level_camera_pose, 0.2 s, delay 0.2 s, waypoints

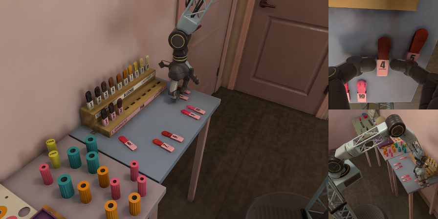R 104 652 988, 8 100 0, 52 -4 86, 23, tips 0 -24 158, 30 125 157, 0 22 160, -30 124 157. Camera 1464, 3 60 80, 100 -5 0
R526663497508600500552496586023t500500500i500500500m500500500r500500500

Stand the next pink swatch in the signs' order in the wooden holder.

R526664497508600500551496586023m500500501r500501499
